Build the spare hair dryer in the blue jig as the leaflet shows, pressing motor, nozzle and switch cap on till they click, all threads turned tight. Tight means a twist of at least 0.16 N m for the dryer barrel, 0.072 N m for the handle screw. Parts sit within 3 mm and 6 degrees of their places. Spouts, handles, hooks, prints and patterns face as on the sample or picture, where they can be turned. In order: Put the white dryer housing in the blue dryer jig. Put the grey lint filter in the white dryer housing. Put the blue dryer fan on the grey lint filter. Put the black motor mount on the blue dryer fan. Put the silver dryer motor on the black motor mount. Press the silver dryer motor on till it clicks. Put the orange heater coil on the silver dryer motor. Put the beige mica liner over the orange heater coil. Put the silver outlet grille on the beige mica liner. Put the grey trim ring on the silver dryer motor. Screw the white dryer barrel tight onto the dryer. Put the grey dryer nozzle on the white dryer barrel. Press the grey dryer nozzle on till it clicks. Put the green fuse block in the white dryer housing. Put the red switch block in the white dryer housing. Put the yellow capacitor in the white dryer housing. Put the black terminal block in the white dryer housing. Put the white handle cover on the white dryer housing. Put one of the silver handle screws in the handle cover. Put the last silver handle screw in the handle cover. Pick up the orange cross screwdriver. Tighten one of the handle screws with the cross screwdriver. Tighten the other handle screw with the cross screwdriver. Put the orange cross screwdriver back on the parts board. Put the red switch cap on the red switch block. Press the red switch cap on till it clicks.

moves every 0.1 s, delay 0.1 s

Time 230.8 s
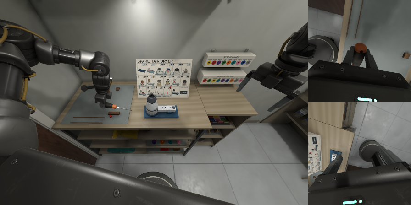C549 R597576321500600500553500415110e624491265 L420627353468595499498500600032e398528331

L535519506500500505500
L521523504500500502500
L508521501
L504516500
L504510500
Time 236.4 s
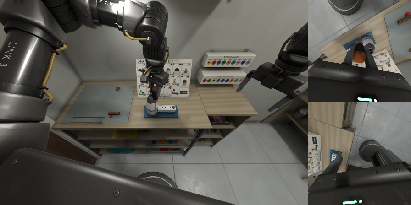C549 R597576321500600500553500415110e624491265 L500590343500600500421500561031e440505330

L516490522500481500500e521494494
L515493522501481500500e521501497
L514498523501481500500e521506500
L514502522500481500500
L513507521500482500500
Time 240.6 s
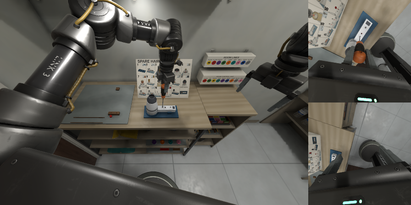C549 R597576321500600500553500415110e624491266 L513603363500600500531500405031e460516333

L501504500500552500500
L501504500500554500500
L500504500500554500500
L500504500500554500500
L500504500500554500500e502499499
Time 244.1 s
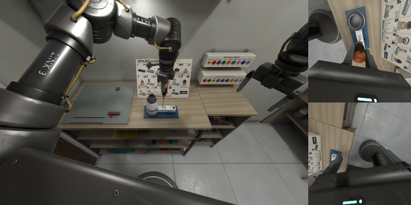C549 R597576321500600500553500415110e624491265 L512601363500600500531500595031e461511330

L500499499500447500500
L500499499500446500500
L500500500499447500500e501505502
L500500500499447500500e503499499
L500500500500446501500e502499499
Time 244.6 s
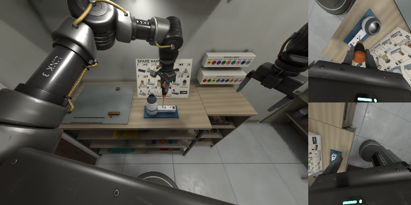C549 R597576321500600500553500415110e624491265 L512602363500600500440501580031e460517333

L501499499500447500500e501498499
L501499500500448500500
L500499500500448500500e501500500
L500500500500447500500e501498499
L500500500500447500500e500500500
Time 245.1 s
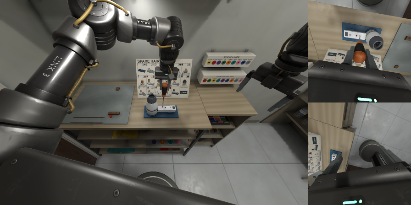C549 R597576321500600500553500415110e624491265 L513601363500600500400500497031e460517333

L500500500500446500500e501500500
L500500500500447500500e500500500
L500499500500447500500e501500500
L499500500500447500500e500500500
L499499500499448500500e500500500
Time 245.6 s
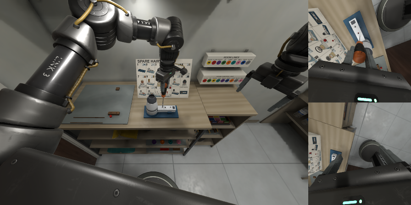C549 R597576321500600500553500415110e624491266 L513601363500600500446500416031e460516333

L500500500499447500500e500499499
L500500500500448500500e500500500
L500500500500451500500e500499500
L499499500500458500500
L499499500500473500500
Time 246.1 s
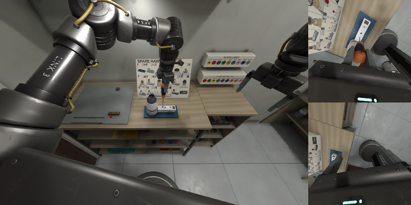C549 R597576321500600500553500415110e624491266 L513602363500600500533500406031e460516333

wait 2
L500500500500500500500
hold
L500504500
L500507500500501500500
L500506500500508500500
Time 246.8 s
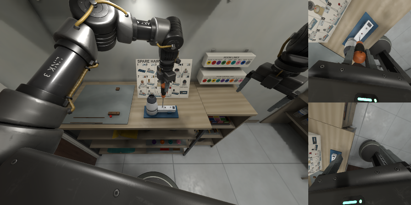C549 R597576321500600500553500415110e624491266 L513602363500600500548500412031e460518333

L500503499500519500500
L500503499500534500500e502492496
L500503500500546500500
L500503500500552500500
L501503500500554500500
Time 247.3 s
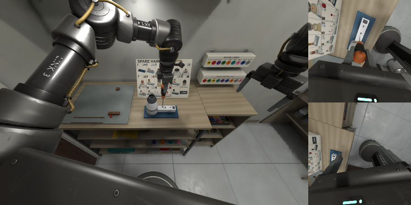C549 R597576321500600500553500415110e624491266 L513603363500600500506500400031e461515332

L501503499500555500500
L500503499500554500500
L500503499500554500500
L500503500500554500500e502497498
L500503499500553500500e500500500
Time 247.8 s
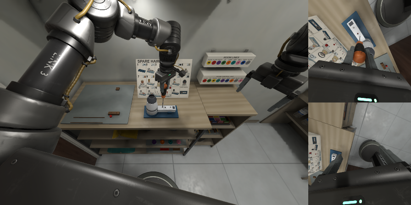C549 R597576321500600500553500415110e624491266 L513603363500600500421500438031e463510330

L500503500500553500500e499502501
L500503500500554500500e499501500
L500503500500554500500e499501500
L500503500500553500500e499502501
L499503500500554500500e499501501
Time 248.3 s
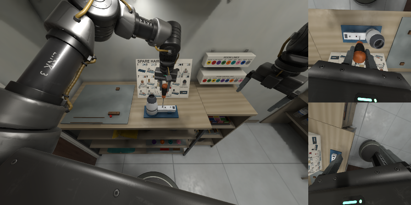C549 R597576321500600500553500415110e624491266 L513603363500600500404500528031e463510329

L499503500500554499500e498500501
L499503500500555499500e498501501
L500503501500555500500e500502501
L500503501500553500500e500502501
L500503501500553500500e500501501
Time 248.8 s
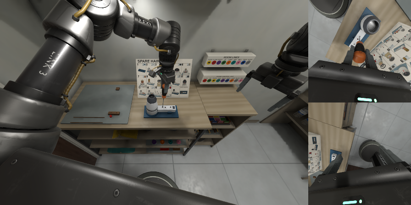C549 R597576321500600500553500415110e624491266 L512603363500600500468500595031e463510329

L500503500500554500500e500501500
L500503500500555500500e500501500
L500503500500553500500e499502501
L500503501500551500500
L500503501500546500500
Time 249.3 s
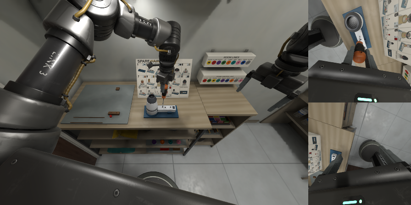C549 R597576321500600500553500415110e624491266 L512603363500600500559500580031e463510329

L500503500500530500500
hold
hold
hold
L500499500
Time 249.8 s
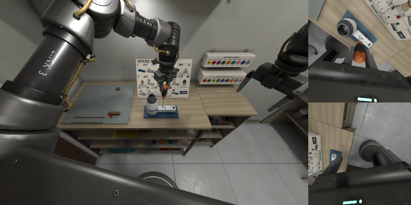C549 R597576321500600500553500415110e624491266 L512603363500600500588500548031e464508328

L500495500500499500500
L500494500500491500500
L500496500500480500500
L499499499500465500500
L499500500500454500500
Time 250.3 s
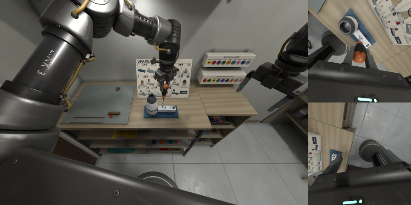C549 R597576321500600500553500415110e624491266 L512602363500600500576500564031e463507328

L500500500499449500500
L500500500500447500500
L500500499500447500500
L500499499500447500500
L500499499500447500500
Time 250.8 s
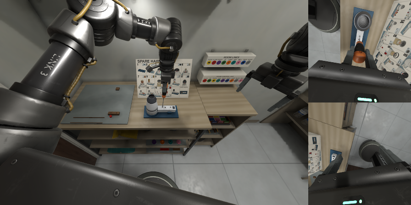C549 R597576321500600500553500415110e624491265 L512602363500600500494500600031e461513331

L500500499500447500500e498507503
L500500500500447500500e499503501
L501499500500447500500e501500500
L501499500500448500500e501500500
L500500499500447500500e501499500
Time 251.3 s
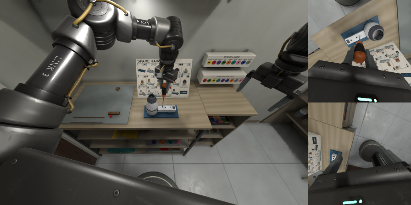C549 R597576321500600500553500415110e624491265 L513601362500600500414500552031e460516333

L500500500500447500500e501498499
L500499500500447500500
L500500500500447500500e501500500
L500500500500446500500e501498499
L500499500500448500500e502499499
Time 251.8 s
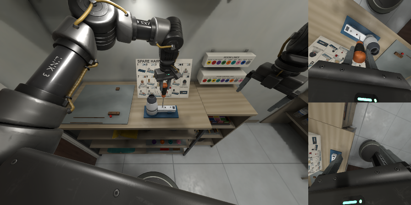C549 R597576321500600500553500415110e624491265 L513602363500600500409500459031e460517333

L500499500500447500500e501500500
L500499501500447500500e501501500
L500500500500447500500e501500500
L500500500499447500500e500501500
L500499500499448500500e500500500
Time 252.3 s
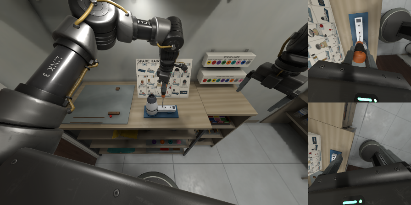C549 R597576321500600500553500415110e624491265 L513602363500600500480500402031e460517333

L499500500500451500500e500500500
L499500500500457500500e500497499
L499500500500474500500
L500499500500490500500
hold
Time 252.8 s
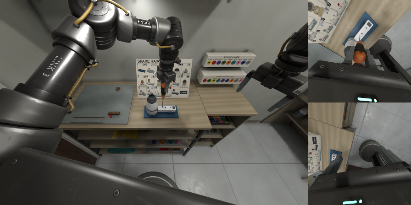C549 R597576321500600500553500415110e624491266 L512602363500600500547500412031e460516333

hold
L500504500
L500507499500501500500
L500506499500508500500
L500503500500519500500
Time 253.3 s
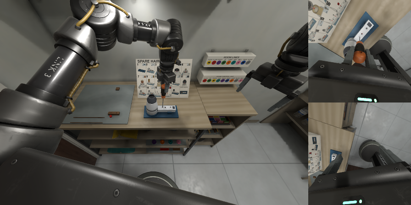C549 R597576321500600500553500415110e624491266 L513603363500600500546500411031e460517333

L500503500500534500500
L500503500500546500500
L500503500500552500500e504488494
L500503499500553500500
L500503499500554500500
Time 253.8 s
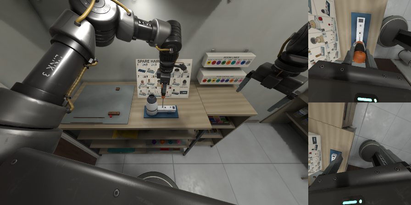C549 R597576321500600500553500415110e624491266 L513603363500600500478500403031e462514331

L500503499500554500500
L500503500500554500500e502497497
L500503499500553500500e500501500
L500503500500554500500e499503502
L500503500500554500500
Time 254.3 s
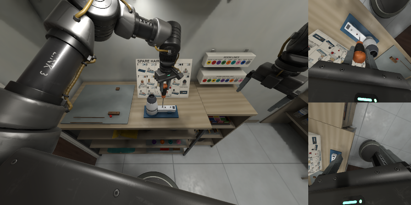C549 R597576321500600500553500415110e624491266 L513603363500600500408500462031e463510329

L499503500500554500500e499501501
L499503499500554500500e497504502
L499503500500554500500
L499503500500554500500e500500500
L499503500500553500500e498504503
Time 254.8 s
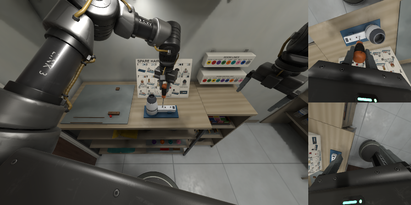C549 R597576321500600500553500415110e624491266 L512603363500600500416500555031e463509329

L499503500500553500500
L499503501499554500500e500502501
L500503501500554500500e500504502
L500503500500554500500
L500503500500554500500e500501500
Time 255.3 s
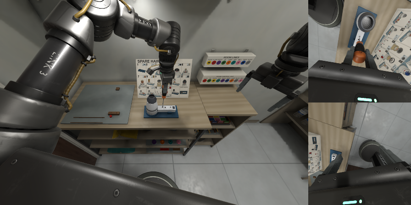C549 R597576321500600500553500415110e624491266 L512603363500600500496500600031e462510329

L500503500500554500500e499504502
L500503501500553500500
L499503501499552500500e500501501
L500503500500547500500
L500503500500530500500
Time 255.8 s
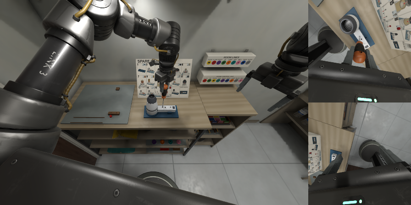C549 R597576321500600500553500415110e624491266 L512603363500600500578500563031e463509329

hold
hold
hold
L499499500
L499495500500499500500
L500494500500491500500
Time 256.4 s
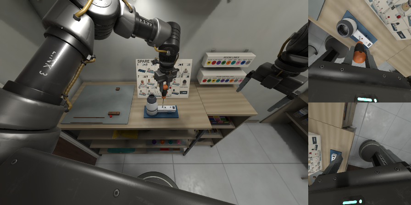C549 R597576321500600500553500415110e624491266 L512603363500600500588500548031e463509328

L500496500500480500500
L500499499500465500500
L500500500500453500500
L500500500500448500500
L500500500500447500500
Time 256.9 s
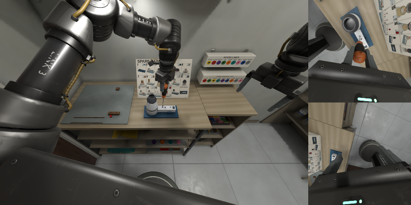C549 R597576321500600500553500415110e624491266 L512602363500600500557500582031e462510330

L500500499500448500500
L500499499500447500500
L500499499500447500500e497508504
L500500500500447500500e498505502
L500500500500447500500e500500500
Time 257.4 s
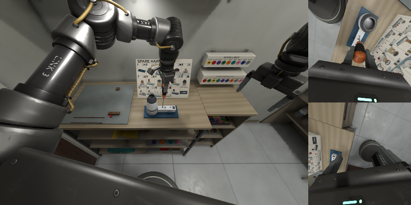C549 R597576321500600500553500415110e624491266 L512602363500600500466500594031e460516333

L500500500500447500500e500498499
L500499499500447500500e500498499
L501499499500447500500e500501500
L501499500500447500500e500501500
L500500500500447500500e501500500
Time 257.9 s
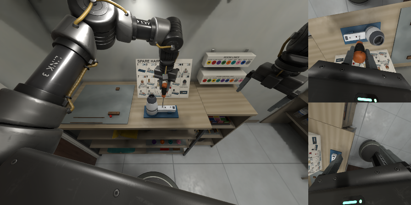C549 R597576321500600500553500415110e624491266 L512602363500600500403500526031e460516333

L500500500500446500500e500500500
L500499500500447500500e500500500
L500500500500447500500e500501500
L500500500500447500500e500501500
L500500500500447500500e501500500
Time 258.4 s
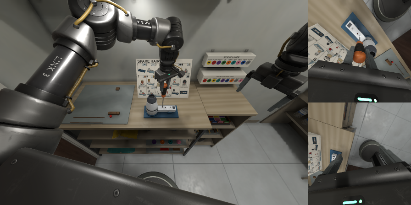C549 R597576321500600500553500415110e624491266 L513602363500600500424500435031e460517333

L500499501499447500500e500500500
L499499501499447500500e500500500
L499500500500447500500e500500500
L500500500500451500500e500498499
L500499500500458500500
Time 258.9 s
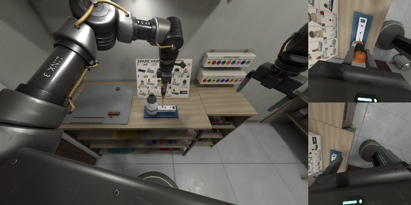C549 R597576321500600500553500415110e624491265 L513602363500600500509500400031e460517333

L500499500500474500500
L499500499500490500500
hold
L500500500
hold
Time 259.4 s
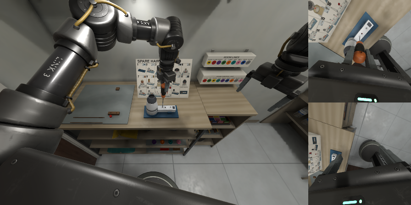C549 R597576321500600500553500415110e624491265 L512602363500600500548500412031e460517333

hold
L500504500
L499507500500501500500
L499506500500508500500
L500503500500518500500
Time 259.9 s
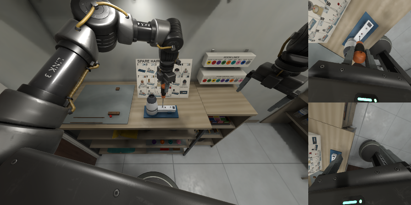C549 R597576321500600500553500415110e624491266 L513603363500600500547500412031e460518334

L500503499500533500500
L500503499500546500500e503489495
L500503500500553500500
L500503500500553500500
L500503499500553500500
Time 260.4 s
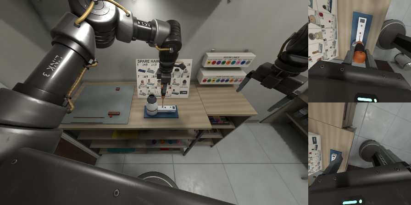C549 R597576321500600500553500415110e624491266 L513603363501600500486500401031e461515332

L500503499500553500500
L500503499500554500500
L500503499500554500500e503497498
L500503499500555500500e502500499
L500503500500554500500e501501500
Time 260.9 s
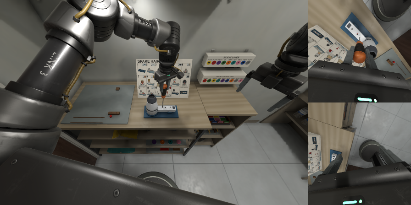C549 R597576321500600500553500415110e624491266 L513603363500600500411500454031e462510330

L500503500500554500500e500502501
L500503500500554500500e500501501
L499503500500553500500e499502501
L499503500500553500500e499503501
L499503500500554500500
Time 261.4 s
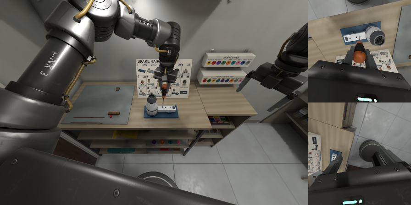C549 R597576321500600500553500415110e624491266 L513603363500600500411500546031e463510329

L499503500500555500500e500501501
L500503500500553500500e499503502
L500503501500553500500e500502501
L500503501500554500500e500501500
L500503501500554500500e499502501
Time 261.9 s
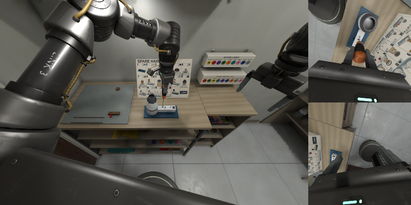C549 R597576321500600500553500415110e624491266 L512603363500600500486500599031e463510329

L500503501500554500500e500502501
L500503501500554500500e500502501
L500503500500551500500
L500503500500547500500
L500503500500530500500
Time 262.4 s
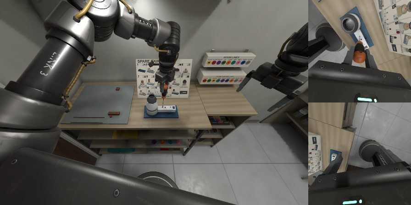C549 R597576321500600500553500415110e624491266 L512603363500600500572500569031e463510329

hold
hold
hold
L500499500
L500495500500499500500
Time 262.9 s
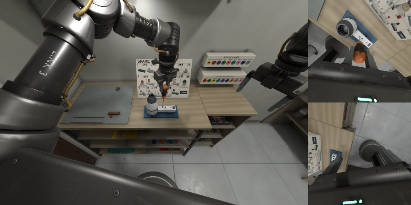C549 R597576321500600500553500415110e624491266 L512603363500600500588500548031e464508328

L500494500500491500500
L500496500500480500500
L499499499500465500500
L499500499500454500500
L500500500500448500500
